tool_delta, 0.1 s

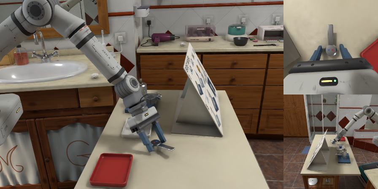R 30 513 762, 43 82 -38, -67 0 -75, 59. Camera 533, -2 39 92, 100 4 0

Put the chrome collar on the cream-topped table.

R504500494
